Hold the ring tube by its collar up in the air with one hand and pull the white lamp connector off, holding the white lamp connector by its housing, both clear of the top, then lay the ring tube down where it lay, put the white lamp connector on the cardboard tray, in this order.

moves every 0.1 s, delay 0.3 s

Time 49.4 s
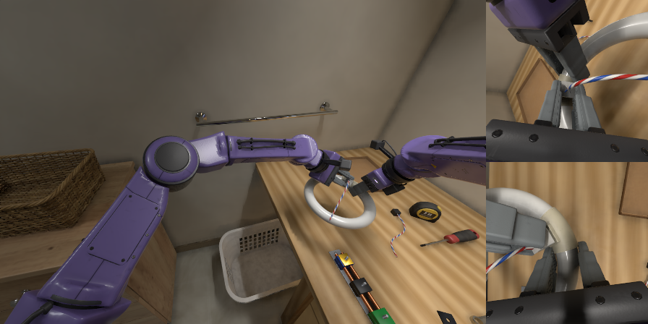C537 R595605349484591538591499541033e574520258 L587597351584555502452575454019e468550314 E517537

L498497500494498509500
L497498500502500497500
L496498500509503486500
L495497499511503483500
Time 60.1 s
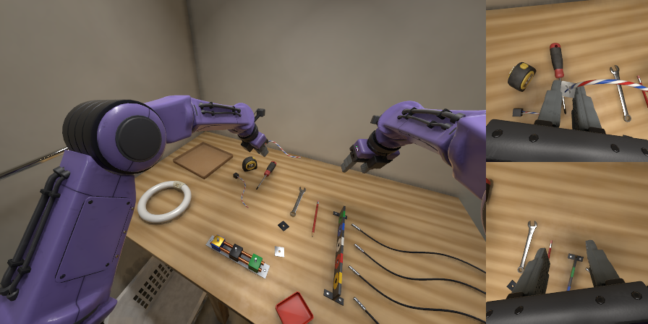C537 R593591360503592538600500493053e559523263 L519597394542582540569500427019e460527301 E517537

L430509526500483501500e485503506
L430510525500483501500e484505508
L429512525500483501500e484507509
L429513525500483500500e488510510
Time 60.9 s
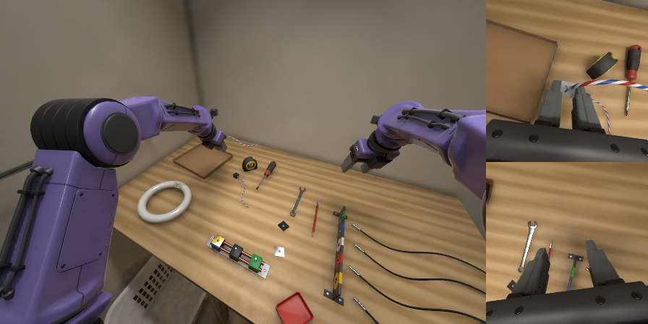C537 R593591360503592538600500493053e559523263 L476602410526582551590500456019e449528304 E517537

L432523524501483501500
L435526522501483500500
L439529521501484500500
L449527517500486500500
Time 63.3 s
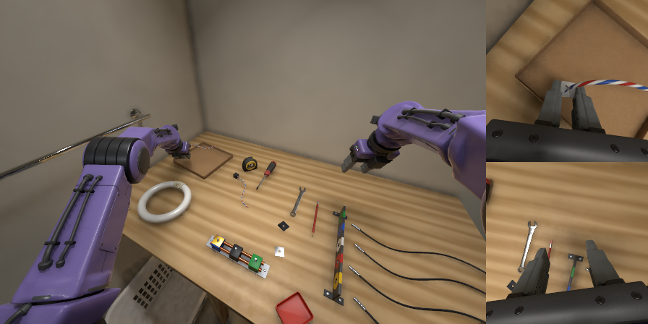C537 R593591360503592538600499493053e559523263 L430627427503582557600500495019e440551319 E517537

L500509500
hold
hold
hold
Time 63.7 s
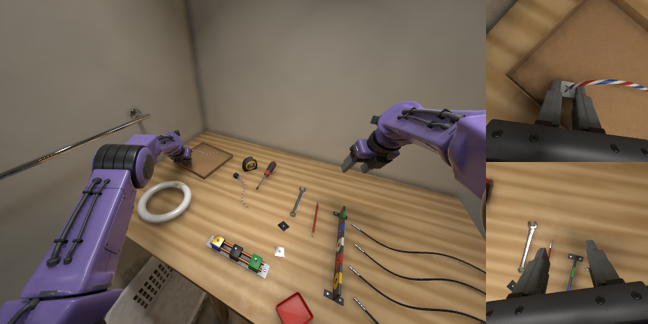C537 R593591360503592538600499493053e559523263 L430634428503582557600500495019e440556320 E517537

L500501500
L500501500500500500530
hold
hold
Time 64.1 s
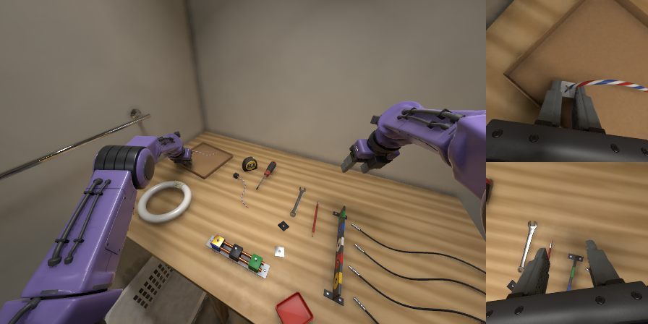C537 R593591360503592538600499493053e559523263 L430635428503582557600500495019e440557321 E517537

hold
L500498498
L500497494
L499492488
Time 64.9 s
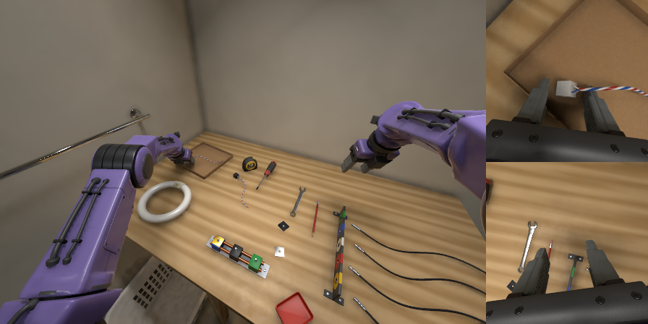C537 R593591360503592538600499493053e559523263 L430635427503582557600500495049e440555320 E517537

L498442467
L498443469e510453467
L498451474
L498465482
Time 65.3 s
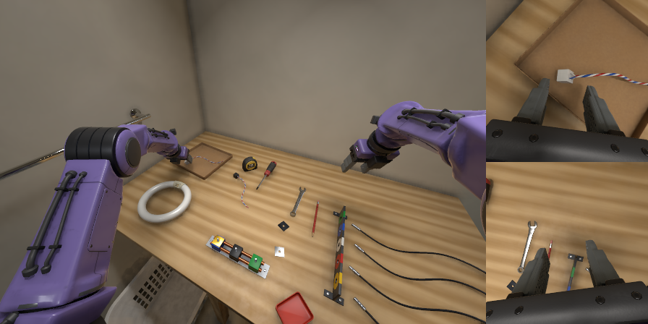C537 R593591360503592538600499493053e559523263 L429626419503582558600500495049e440542314 E517537

L499479490
hold
hold
hold
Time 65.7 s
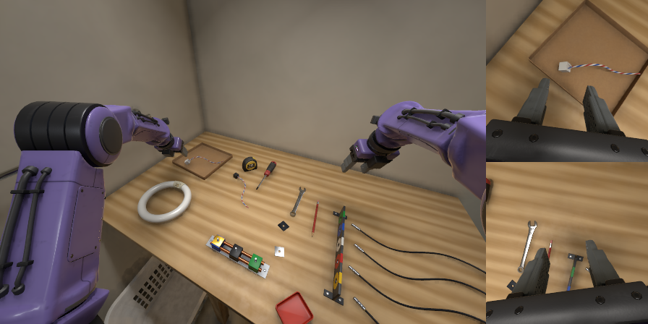C537 R593591360503592538600500493053e559523263 L429610411503582558600500495049e442529305 E517537

hold
hold
hold
hold
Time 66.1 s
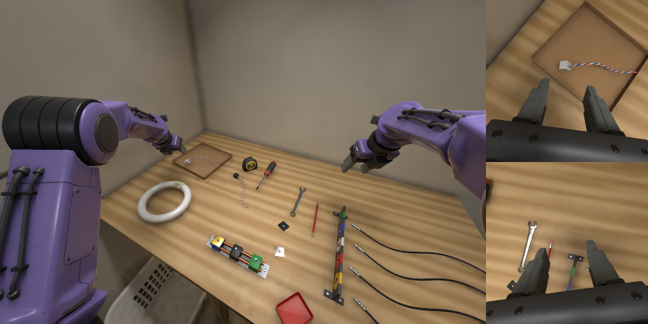C537 R593591360503592538600499493053e559523263 L429608409503582557600500495049e442527303 E517537

hold
hold
hold
hold
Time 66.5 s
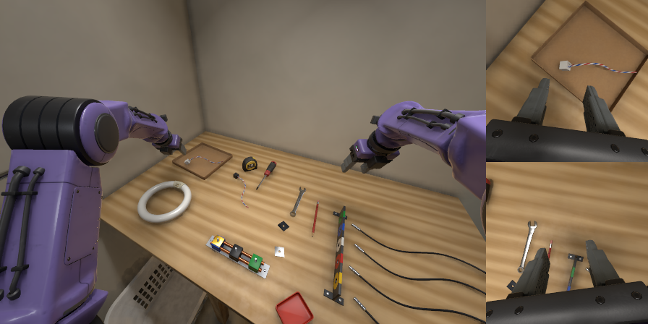C537 R593591360503592538600499493053e559523263 L429607409503582557600500495049e442527303 E517537

hold
hold
hold
hold
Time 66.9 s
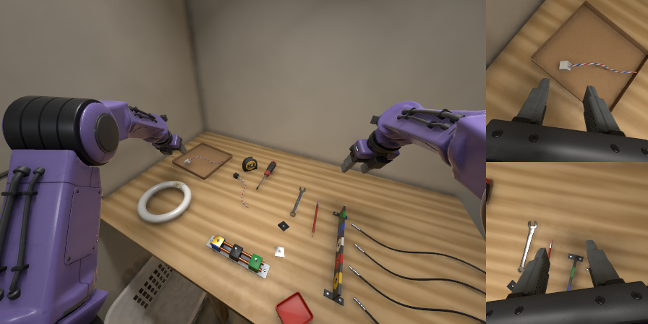C537 R593591360503592538600499493053e559523263 L429607409503582557600500495049e442527303 E517537

done
